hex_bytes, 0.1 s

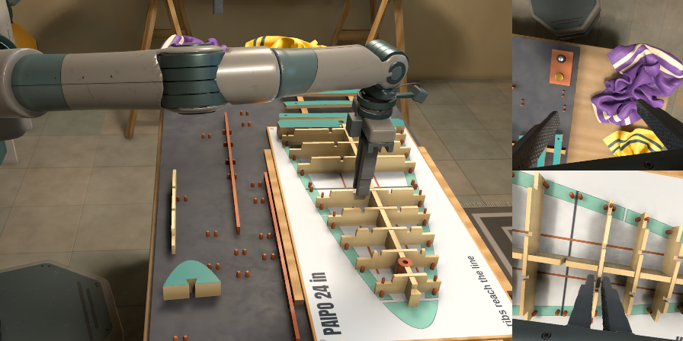R 236 668 945, 0 100 0, 11 0 -99, 13. L -105 515 1565, 0 100 0, -38 0 92, 128. Base. Camera 1620, 2 56 83, 100 -4 0

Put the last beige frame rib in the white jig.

6EA7EF7D780680D6E9E63800800800800800800000800800800
